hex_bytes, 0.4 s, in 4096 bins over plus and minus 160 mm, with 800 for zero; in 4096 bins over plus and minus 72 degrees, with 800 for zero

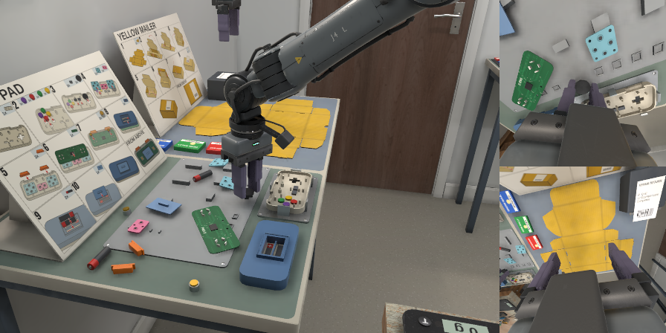R -59 213 1283, 0 100 0, 24 0 97, 94. L -4 435 766, 0 100 0, 74 0 67, 29. Base. Camera 470, 0 45 89, 100 0 0

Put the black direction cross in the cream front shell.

8008008008008008000007D296F6E280080084DB96800800800
